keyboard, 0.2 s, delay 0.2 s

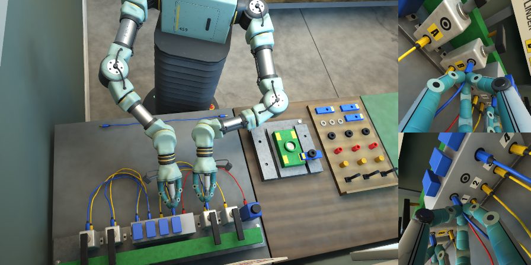R 44 1036 209, 18 53 -83, -11 85 52, 2, tips 0 -12 144, 8 0 149, -6 -1 149. L 162 1035 233, 7 43 -90, 3 -90 -43, 1, tips 0 10 145, 8 -2 148, -8 -2 148. Base. Camera 1134, 12 90 43, 99 -13 0

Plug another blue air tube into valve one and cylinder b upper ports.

R> r1 s7 z14 thumb 0 1 -1 middle 1 -1 -1 L> d3 r2 s6 x1
